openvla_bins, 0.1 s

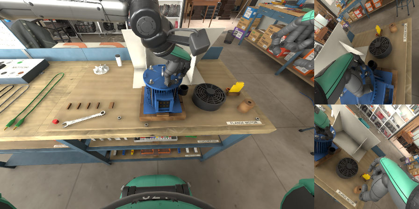R 316 -108 263, -1 62 78, -20 -77 61, 24, tips 16 20 106, 17 74 107, 7 43 74, -10 40 66, -21 39 60. L 64 -78 361, -1 63 78, -73 53 -44, 12, tips 17 -27 106, 18 -66 108, 6 -43 74, -10 -40 65, -22 -39 59. Base. Head -2 43. Camera 411, 1 -63 -78

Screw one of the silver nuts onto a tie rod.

128 128 128 128 128 128 63 128 128 128 128 128 128 128 128 128 128 128 128 128 128 128 127 128 128 128 104 97 33 128 128 128 128 128 128 128 128 128 128 128 128 128 128 128 128 128 128 128 128
